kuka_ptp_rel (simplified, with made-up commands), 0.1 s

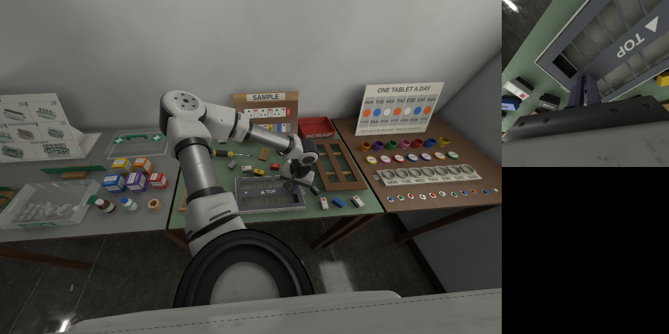R joints -26 104 112 122 89 65 114, 584 -202 40, -1 1 -100, 46 89 1, 8. Torso joints 665. Base. Head -4 53. Camera 244 -5 649, 61 -5 -79, -8 -100 0

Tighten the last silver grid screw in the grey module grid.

PTP_REL {A1 -0.04, A2 -0.05, A3 -0.03, A4 0.11, A5 0.25, A6 0.01, A7 11.86}
GRIP(0.0)
